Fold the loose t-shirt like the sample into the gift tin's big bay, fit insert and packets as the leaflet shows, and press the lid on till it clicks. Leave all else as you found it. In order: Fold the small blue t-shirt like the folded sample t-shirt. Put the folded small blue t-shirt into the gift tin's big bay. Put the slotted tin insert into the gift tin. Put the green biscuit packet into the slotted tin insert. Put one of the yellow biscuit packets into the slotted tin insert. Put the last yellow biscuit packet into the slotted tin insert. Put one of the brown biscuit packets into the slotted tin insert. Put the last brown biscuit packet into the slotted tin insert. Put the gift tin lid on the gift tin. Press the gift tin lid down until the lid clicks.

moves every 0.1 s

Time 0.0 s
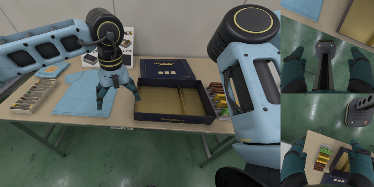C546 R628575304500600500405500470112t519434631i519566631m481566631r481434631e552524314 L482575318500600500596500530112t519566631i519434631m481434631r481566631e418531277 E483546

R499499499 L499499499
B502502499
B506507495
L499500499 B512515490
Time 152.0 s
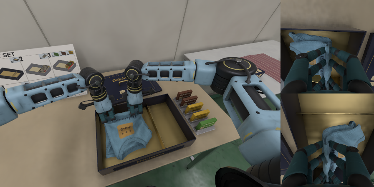C546 R493619334495599484529486405005t518488629i519508628m481510628r481491628e568554319 L465619325512599489471514595004t519511628i519491628m481492628r481511629e407552275 E483546

Rt500488503i500516504m500514503r500485504 Lt500513503i500485503m500484503r500513502
Rt500489502i500517503m500516503r500484503 Lt500513502i500484503m500483502r500514502
Rt500495501i500510502m500509502r500491502 Lt500506501i500491502m500491502r500508502
Rt500499500i500503500m500503500r500497500 Lt500501500i500497501m500497501r500503501
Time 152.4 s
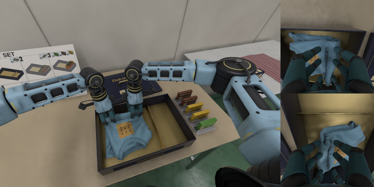C546 R493619334495599484529486405033t518476631i519524631m481524631r481476631e568554319 L465619325512599489471514595033t519525631i519476631m481476631r481524631e407552275 E483546

Rt500501500i500499500m500499500 Li500501500m500501500
Rr500501500 Lr500499500
Rr500501500 Lt500499500
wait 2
R500499500 L500499500501500500500
R499498502502500500500 L499498502502500500500
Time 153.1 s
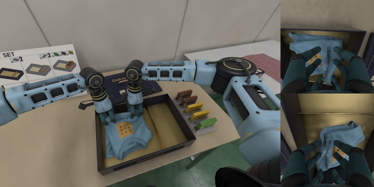C546 R493619334495599484529486405031t518476631i519523631m481523631r481477631e568554319 L466619325512599489471514595030t519523631i519477631m481476631r481524631e407552275 E483546

R498497504 L498497504503500501500
R498496505503500501500 L498496506503500501500
R498495507504500501500 L498495507504500501500
R498494508505500501500 L498494508504500501500
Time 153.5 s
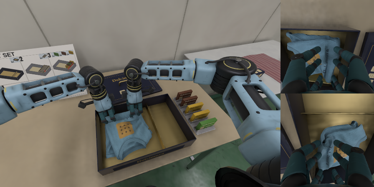C546 R493618336495599487529489405031t518477631i519523631m481523631r481477631e568553319 L465618327511599493471511595030t519523631i519477631m481476631r481524631e408551275 E483546

R497493509505500501500 L497493509505500501500
R496492510505500501500 L496492511505500501500
R496489512505500502500 L496490512506500502500
R496487512505500502500 L496487512506500502500
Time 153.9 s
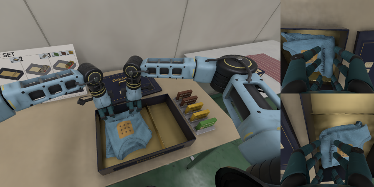C546 R492616339494599492529494405031t518477631i519523631m481523631r481477631e567552319 L464616330510599497471506595030t519523631i519477631m481476631r481524631e408550275 E483546

R497483510505500502500 L497483509
R498480506 L498479506503500501500
R499475503 L499475503
R500472501 L499472501
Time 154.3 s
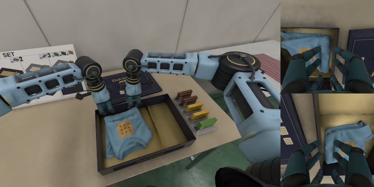C546 R491609342492600497530499404031t518477631i519523631m481523631r481477631e568549319 L463609334509600502471500596030t519523631i519477631m481476631r481524631e408546275 E483546

R501473500 L499473500
R503476499 L498476497
R509480497 L494481492
R517483495 L491483486
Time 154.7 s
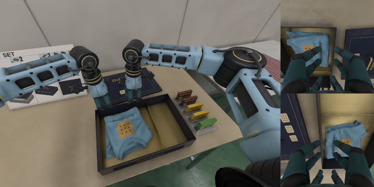C546 R492601343492600497530500404031t518477631i519523631m481523631r481477631e569546319 L462601334509600503471500596030t519523631i519477631m481476631r481524631e407543274 E483546

R527485492 L486485479e482490486
R534487490 L483487474
R539490488 L481490470
R540492488 L480492469
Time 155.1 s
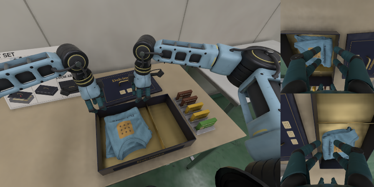C546 R502597340491600498529500404031t518477631i519523631m481523631r481477631e579545316 L457597326509600503471500596030t519523631i519477631m481476631r481524631e400540268 E483546

R540494487 L480494469
R539495488 L480495470
R535497489 L482497473
R530498490 L485498477
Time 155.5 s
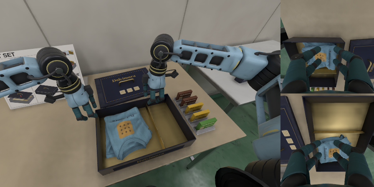C546 R515595337491600498529500404031t518477631i519523631m481523631r481477631e591545310 L451595317509600503471500596030t519523631i519477631m481476631r481524631e392540261 E483546

R520499493 L490499484
hold
hold
hold
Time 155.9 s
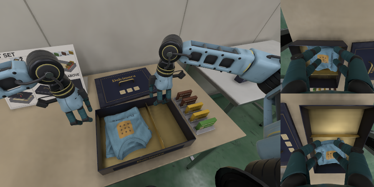C546 R520595335491600497530500404031t518477631i519523631m481523631r481477631e595546308 L448595313509600503471500596030t519523631i519477631m481476631r481524631e389540257 E483546

hold
hold
R502499499 L502499499501502500500t500501500i500499500m500499500r500501500
R504499499 L505500500501505500500t500504500i500496500m500496500r500503500
